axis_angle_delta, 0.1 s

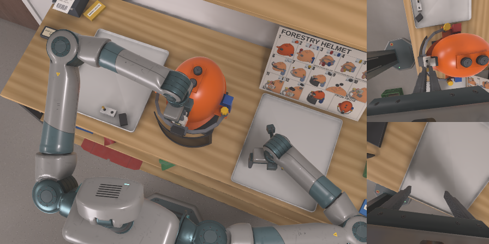R 425 -360 98, 0 0 -100, 25 -97 0, 111. L 452 -28 316, 2 0 -100, 100 -6 2, 9. Base. Camera 28 -255 1657, 28 15 -95, 32 -95 -6

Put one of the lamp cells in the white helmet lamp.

right position: 0.0 0.0 0.0
left position: 0.0 0.0 0.7; gripper: 0.6
base: 0.0 0.0 0.0
